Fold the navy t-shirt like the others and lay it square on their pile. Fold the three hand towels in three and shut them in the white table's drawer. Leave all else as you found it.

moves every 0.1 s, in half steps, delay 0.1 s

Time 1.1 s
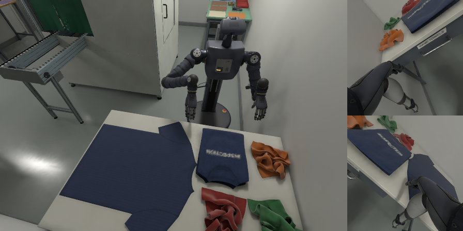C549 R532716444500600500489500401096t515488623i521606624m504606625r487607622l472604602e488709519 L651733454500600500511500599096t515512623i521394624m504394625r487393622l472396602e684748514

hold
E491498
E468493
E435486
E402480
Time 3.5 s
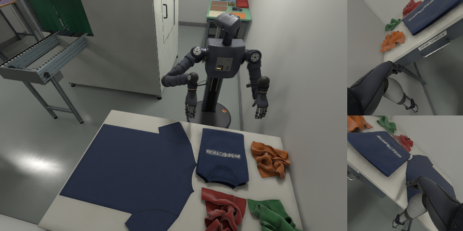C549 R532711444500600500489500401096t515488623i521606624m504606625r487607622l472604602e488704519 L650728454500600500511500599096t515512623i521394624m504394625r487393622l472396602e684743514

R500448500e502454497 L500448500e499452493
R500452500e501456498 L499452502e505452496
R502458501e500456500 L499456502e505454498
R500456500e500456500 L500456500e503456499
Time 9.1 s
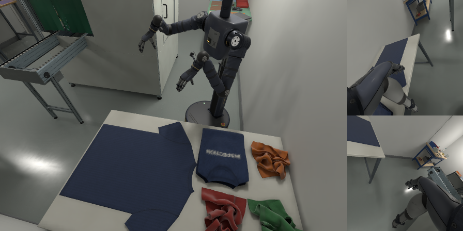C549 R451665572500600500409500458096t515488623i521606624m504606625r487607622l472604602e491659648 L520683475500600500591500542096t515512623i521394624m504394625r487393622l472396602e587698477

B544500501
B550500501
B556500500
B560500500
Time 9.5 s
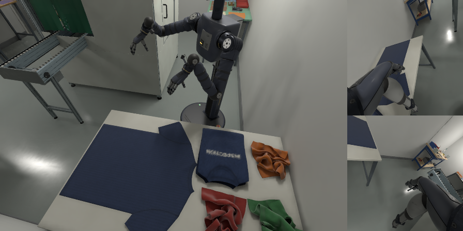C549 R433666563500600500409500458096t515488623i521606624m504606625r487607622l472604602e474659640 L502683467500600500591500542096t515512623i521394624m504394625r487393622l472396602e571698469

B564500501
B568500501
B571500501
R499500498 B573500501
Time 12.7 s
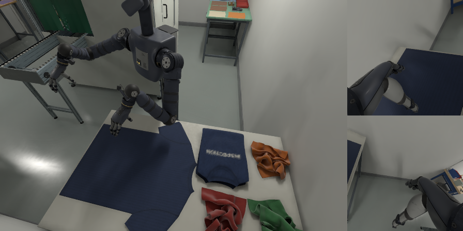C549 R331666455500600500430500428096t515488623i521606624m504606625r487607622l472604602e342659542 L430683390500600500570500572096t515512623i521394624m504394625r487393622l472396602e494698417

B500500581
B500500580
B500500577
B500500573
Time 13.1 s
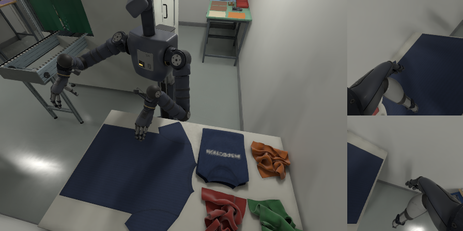C549 R349666423500600500449500414096t515488623i521606624m504606625r487607622l472604602e339659510 L461683384500600500551500586096t515512623i521394624m504394625r487393622l472396602e516698425

B500500567
B500500559
B500500551
R498500501 L498498501 B500500542
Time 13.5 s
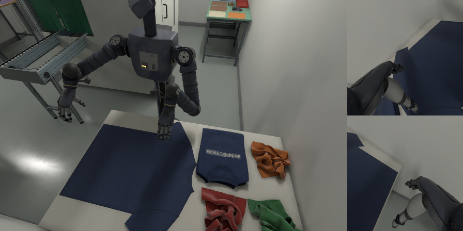C549 R370666401500600500468500405096t515488623i521606624m504606625r487607622l472604602e343659484 L487683384500600500533500595096t515512623i521394624m504394625r487393622l472396602e533698436

B500500533
R497500503 L498500499 B500500522
L498500499 B500500511
R497500503 L496500500
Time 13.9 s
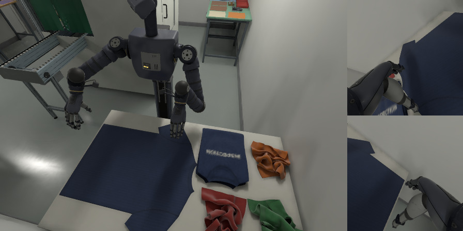C549 R382666391500600500477500403096t515488623i521606624m504606625r487607622l472604602e346659471 L500683386500600500523500597096t515512623i521394624m504394625r487393622l472396602e541698442

hold
hold
hold
hold
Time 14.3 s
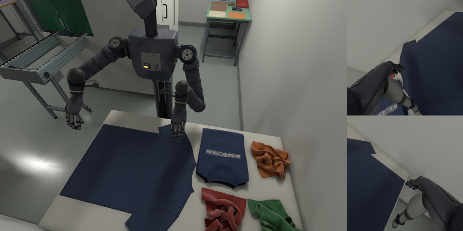C549 R382666391500600500478500402096t515488623i521606624m504606625r487607622l472604602e346659470 L500683387500600500522500598096t515512623i521394624m504394625r487393622l472396602e541698443

E503502
E519508
E548520
E583535
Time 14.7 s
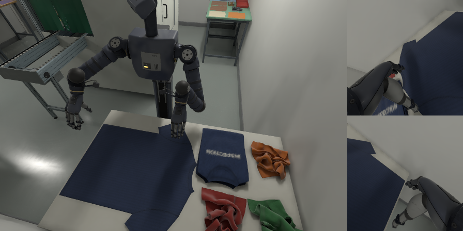C549 R382666391500600500478500402096t515488623i521606624m504606625r487607622l472604602e346659471 L500683387500600500522500598096t515512623i521394624m504394625r487393622l472396602e541698443

E613548
E633556
E638557
E628553
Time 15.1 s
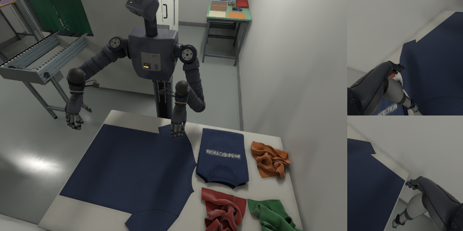C549 R382666391500600500478500402096t515488623i521606624m504606625r487607622l472604602e346659471 L500683386500600500522500597096t515512623i521394624m504394625r487393622l472396602e541698443

E603543
E568529
hold
hold
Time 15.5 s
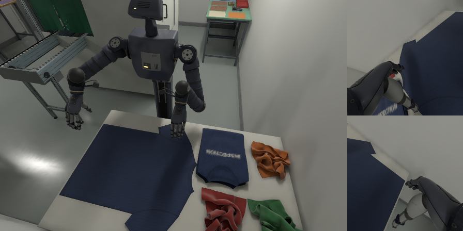C549 R382666391500600500478500402096t515488623i521606624m504606625r487607622l472604602e346659471 L500683386500600500522500597096t515512623i521394624m504394625r487393622l472396602e541698443

hold
hold
hold
hold
R500528527500496500500t500501501i500499501m500498500r500498500l500499501 L497524507500510500500t500499500i500501500m500502500r500502500l500501501
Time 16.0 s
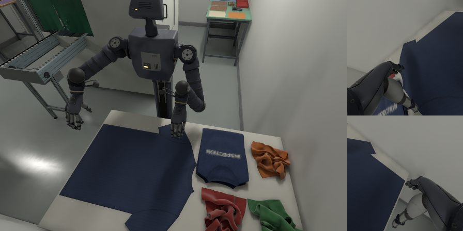C549 R382666391500600500478500402096t515488623i521606624m504606625r487607622l472604602e346659471 L500683386500600500522500598096t515512623i521394624m504394625r487393622l472396602e541698443

R501556551500494500500t500510501i500490501m500490500r500490500l500493504 L497550515500520500500t500490501i500510501m500510500r500510500l500507504
R500570564500492500500t500512501i500487501m500488500r500488500l500492504 L497560525500524500500t500488501i500513501m500512500r500512500l500508504
R501568561500492500500t500515501i500487500m500488500r500488500l501492504 L498556527500526500500t500485501i500513501m500512500r500512500l501508504
R501568557500492500500t500513500i500488500m500488500r500488500l501492503 L498556529500526500500t500487500i500512500m500512500r500512500l501508503
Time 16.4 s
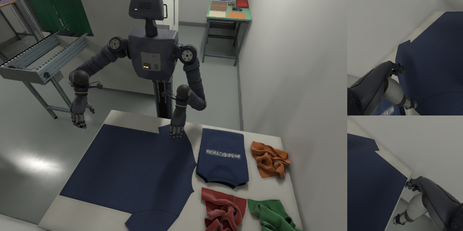C549 R382675399500600500482500402085t515497624i521596625m504597625r488598622l472598605e343663481 L500691389500600500533500594085t515503624i521404625m504403625r488402622l472402605e545702451

R501568551500492500500t500511500i500490500m500488500r500488500l500492503 L499558531500524500500t500489500i500510500m500512500r500512500l500508503
R500568547500492500500t500505500i500495500m500495500r500495500l500491502 L499554533500524502500t500492500i500503500m500502500r500506500l500507502
R500568545502492500500t500501500i500499500r500496500 L500552537500524500500t500498500i500502500m500502500r500502500l500505501
R499566539502492500500t500506500i500497500m500499500 L501550539500526500500t500494500i500504500m500502500r500502500l500504500
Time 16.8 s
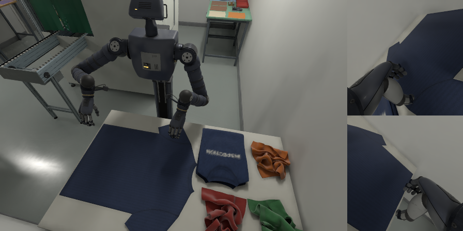C549 R382690410500600500488500401058t515510624i521583625m504584625r488584622l472588609e339664497 L499703396500600500550500586058t515489624i521416626m504415625r488416622l472411609e551704464

R498566535500492500500t500502500i500499500m500497500 L501548541500524500500t501484498i500510499m500507499
R497566531t500505500i500497500m500498500 L501546543500516500500t500498500i500501500m500501500
R499566531t500498500i500501500m500498500 L503546549500510502500t500506500m500501500
R498564529m500499500 L504544554500506502500
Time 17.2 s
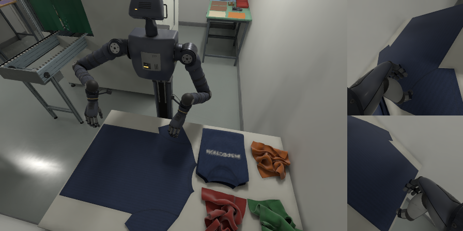C549 R382704418499600500493500400053t515514624i521581625m504583625r488582622l473585609e337663509 L500713404500600500563500577043t516479624i521423625m504419625r488418622l472416609e557704477

R498564527i500501500 L505544558500506500500e512492581
R497564523t500499500 L504542563500506500500
R497566521 L505540569500506500500
R498564517 L508538572500506500500
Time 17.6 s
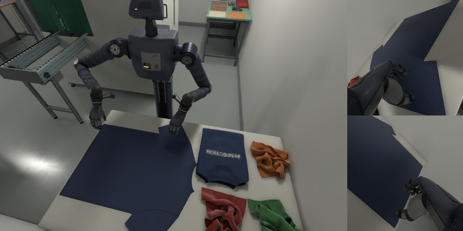C549 R382716423500600500493500400055t515512624i521582625m504582625r488582622l473585609e338663515 L500722415500600500567500574054t515488624i521419626m504418625r488418622l472416609e561702494

R499558515 L508534570500506500500
R500536508 L506522544
R499514504 L502508516
hold
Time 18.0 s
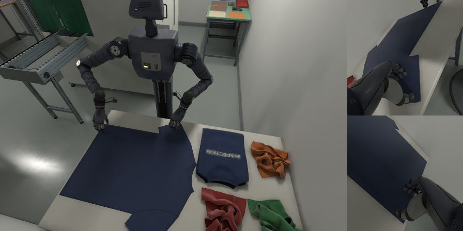C549 R381729427500600500493500400055t515512624i521582625m504582625r488582622l473585609e340666518 L502729430500600500570500571055t515488624i521419626m504419625r488418622l472416609e565696509

hold
hold
R500498500
hold
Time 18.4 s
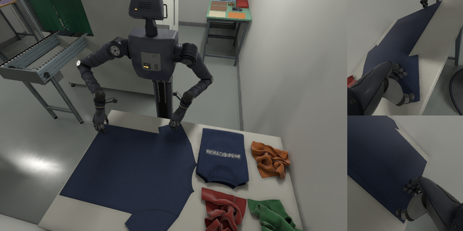C549 R381730427500600500492500400055t515512624i521582625m504582625r488582622l473585609e340666518 L502730430500600500570500571055t515488624i521419626m504419625r488418622l472416609e565696510

R502498498
hold
hold
hold
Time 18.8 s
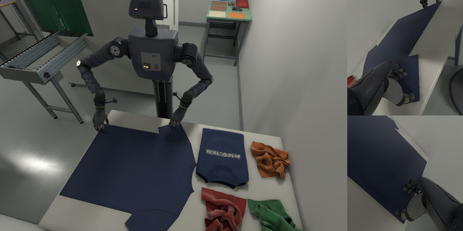C549 R381729427500600500492500400055t515512624i521582625m504582625r488582622l473585609e340666518 L502730430500600500570500572055t515488624i521419626m504419625r488418622l472416609e565696510

R500508500 L500508500
R500516500 L500518500
R500522500 L500522500
R500520500 L500520500
R498514502
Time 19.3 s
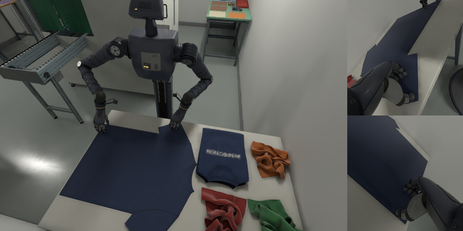C549 R381732427500600500492500400055t515512624i521582625m504582625r488582622l473585609e341668518 L502733430500600500570500571055t515488624i521419626m504419625r488418622l472416609e565696510

hold
R500500500 Lm500499500
hold
Li500499500
Lm500499501
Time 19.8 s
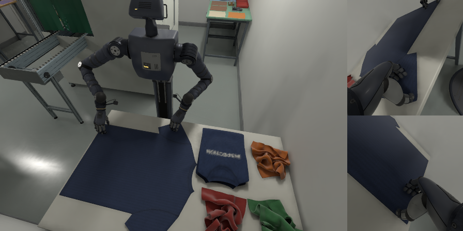C549 R381734427500600500492500400055t515512624i521582625m504582625r488582622l473585609e341669518 L502734430500600500570500572055t515488624i521418626m504418625r488418622l472416609e564696511

Rt500505500i500495500m500495500r500495500l500496500 Lt500495501i500505500m500504501r500505500l500505500
Lt500495500
Rt500505500i500495500m500495500r500495500l500497500 Lt500495500i500505500m500505500r500505500l500505500
Rt500504500i500495500m500495500r500495500l500497500 Lt500496500i500506500m500506500r500505500l500505500
Rt500504500i500495500m500495500r500495500l500497500 Lt500496500r500505500l500505500
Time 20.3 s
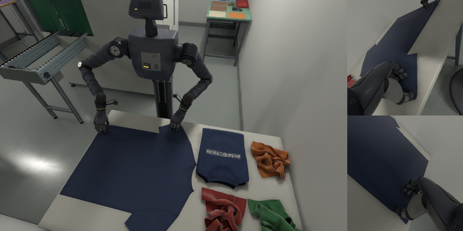C549 R381734427500600500492500400045t515517624i521577625m504577625r488577622l473581610e341669518 L502734430500600500570500571046t515483624i521423626m504423626r488423622l472421609e565696511

Rt500504500i500495500m500495500r500495500l500497500 Lt500496500i500506500m500505500r500505500l500505500
Rt500504500i500495500m500495500r500495500l500497500 Lt500496500i500506500m500506500r500505500l500505500
Rt500504500i500495500m500495500r500495500l500497500 Lt500496500i500506500r500505500l500505500
Rt500504500i500495500m500495500r500495500l500496500 Lt500495500i500507500m500506500r500505500l500505500
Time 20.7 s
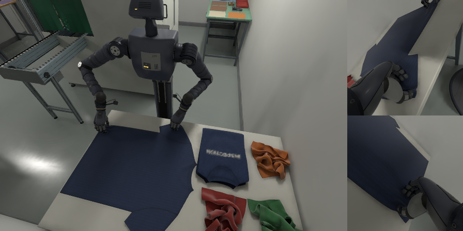C549 R381734427500600500492500400034t515521625i521571626m504571625r488570622l473576610e341669518 L502734430500600500570500571035t515479625i521430626m504429626r488430622l472428609e564696511

Rt500505500i500494500m500495500r500495500l500496500 Lt500495500i500507500m500506500r500505500l500505500
Rt500505500i500494500m500495500r500495500l500496500 Lt500495500i500507500m500506500r500505500l500505500
Rt500505500i500494500m500495500r500495500l500496500 Lt500495500i500507500m500506500r500505500l501506500
Rt499505500i500494500m500495500r500495500l500495500 Lt500494499i500508499m500506499r500505500l501506500
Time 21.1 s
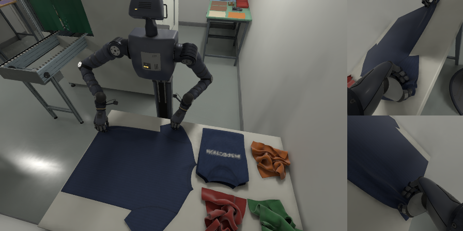C549 R381734427500600500492500400023t516527625i521565626m504564625r488564622l472572610e341669518 L502734430500600500570500571023t515474625i521437626m504435626r488436622l472434609e564696511

Rt499505500i500494500m500495500r500495500l500495500 Lt500494499i500508499m500506499r500505500l500505500
Rt500505500i500493500m500495500r500494500l500494500 Lt500495500i500508499m500506500r500505500l500505500
Rt500505500i500493500m500494500r500494500l500494500 Lm500505500r500505500l500505500
Rt500506500i500493500m500494500r500494500l500494500 Lt500497500i500507499m500505500r500505500l500506500
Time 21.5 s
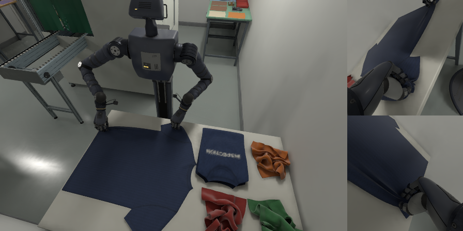C549 R381734427500600500492500400011t515532625i521558626m504558626r488557622l472565610e341669518 L502734430500600500570500572010t515468624i521444626m504442625r488443622l472441609e564696511

Rt500506500i500492499m500494500r500494500l500494500 Lt500495500i500506499m500505500r500505500l500506500
Rt500507499i500491497m500494499r500494500l500494500 Lt500495500i500506499m500505500r500506500l500506500
Rt500505499m500493499r500495500l500494500 Lt500495500i500505499m500506500r500506500l500505500
Rt500504499i499496499m500493499l500494500 Lt500493500m500506500
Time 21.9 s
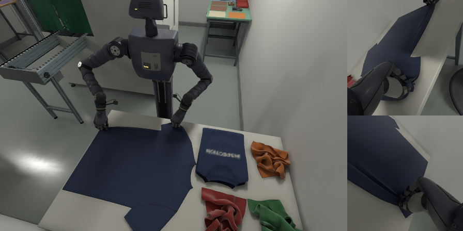C549 R381733427500600500492500400004t515534626i522552626m504554626r487549622l472557610e341669518 L502734430500600500570500571002t515465625i521449626m504447626r488449622l472449610e564696511

Rt500511497i498495498m500497498l501493500 Lt500492499m500506499
Rt502525491i498487495m500494496 Lt500490497i499505498m500504498
Rt504537484i498481492m501491494 Lt502477491i498513495m501507496r500501500
Rt504539481i498479490m501489494 Lt504466484i497519491m501510494
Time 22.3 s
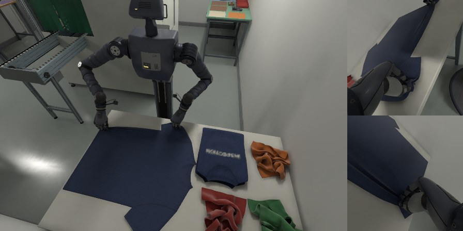C549 R381733427500600500492500400002t515535625i522552626m504553626r488547622l473550610e341669518 L502734430500600500570500571000t515464626i521450626m504451626r488452622l472451609e564696511

L500504500t504462481i497521489m501511494
Ri498479490 Li497521490
hold
hold
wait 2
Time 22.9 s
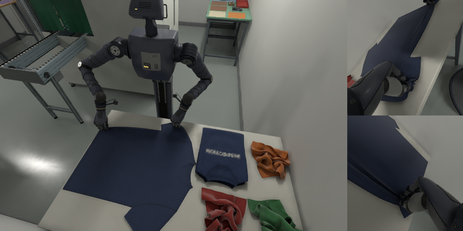C549 R381733427500600500492500400001t515536625i522552626m503553626r488547622l473549610e341669518 L502734430500600500570500571000t515463625i521450626m504453625r488453622l472451609e564696511

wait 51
R498496500 L500498500
R496490501 L498490500
R494488499 L496488501
R492488500 L494490501
R490492502 L492492502
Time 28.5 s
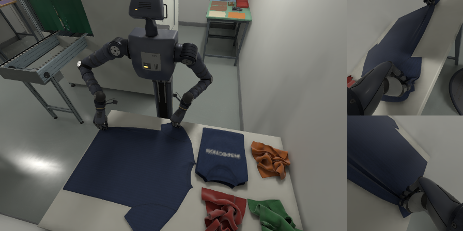C549 R381732427500600500492500400001t516537625i522552626m503553626r488547622l473549610e340667519 L501732430500600500570500572000t515463625i521450626m504453625r488453622l472451609e564696510

R486496503 L488494503
R482498504 L484498504
R479498505 L481498506
R475498508 L477498507
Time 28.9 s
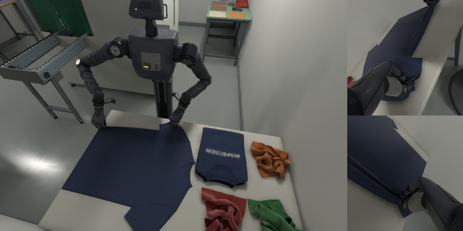C549 R378731427500600500492500400001t516537625i522552626m503553626r488547622l473549610e339664519 L499731430500600500570500572000t515463625i521450626m504453625r488453622l472451609e563697510

R475498508 L477498505
R483500506 L484500504
hold
hold
